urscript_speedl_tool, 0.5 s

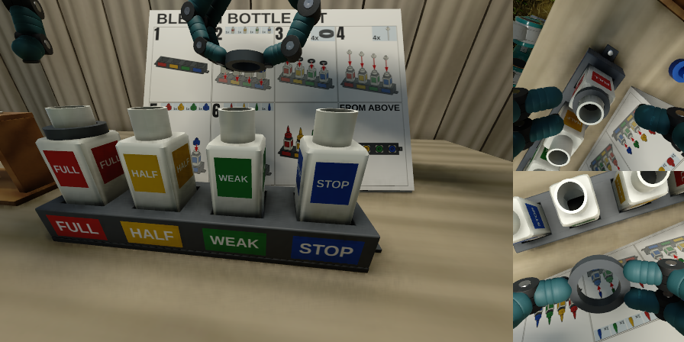R -12 -19 229, -9 98 -16, -93 -2 36, 37, tips 0 -28 129, 12 25 130, -12 26 131. L -202 -25 171, 1 100 -2, -38 2 92, 52, tips 0 35 132, 12 -34 133, -12 -34 133. Base. Head 0 25. Camera 147, 0 42 91, 100 0 0

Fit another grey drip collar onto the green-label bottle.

speedl(in_tool([0.000, 0.000, 0.000, 0.00, 0.00, 0.00]), a=5) # right
rq_move(210) # right
set_thumb([0.000, 0.000, 0.000]) # right
set_index([0.000, 0.000, 0.000]) # right
set_middle([0.000, 0.000, 0.000]) # right
speedl(in_tool([0.000, 0.000, 0.000, -0.01, 0.00, 0.00]), a=5) # left
rq_move(149) # left
set_thumb([0.000, 0.000, 0.000]) # left
set_index([0.000, 0.000, 0.000]) # left
set_middle([0.000, 0.000, 0.000]) # left
set_base([-0.050, 0.154, -0.370])
set_head([0.00, 0.00])
